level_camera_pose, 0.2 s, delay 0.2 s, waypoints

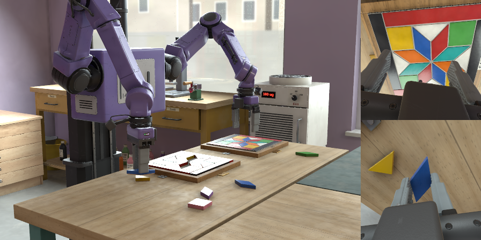R -120 384 1395, -1 100 -1, 46 0 -89, 33. L 249 353 1862, 0 100 0, -60 0 80, 94. Base. Camera 445, 0 17 99, 100 1 0
R470596599499600499546500411033 L562588715500600500440500580094 B500500500

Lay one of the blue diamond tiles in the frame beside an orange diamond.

R492596623500600500592500460028 B501500500
